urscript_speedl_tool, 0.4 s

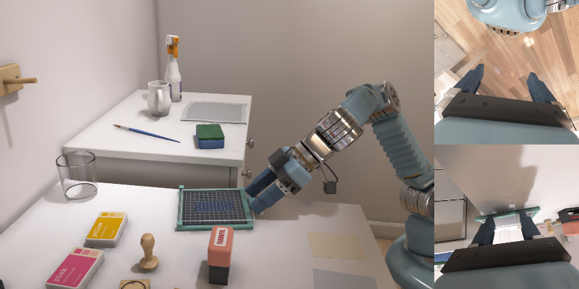R 89 403 634, -70 71 -5, 6 0 -100, 54. L 578 274 533, 0 100 0, 61 0 -79, 94. Camera 1179, 1 40 92, 100 -2 0

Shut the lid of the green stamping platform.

speedl(in_tool([-0.009, 0.000, -0.038, 0.00, 0.00, 0.00]), a=5) # right
rq_move(38) # right
speedl(in_tool([0.000, 0.000, 0.000, 0.00, 0.00, 0.00]), a=5) # left
rq_move(0) # left
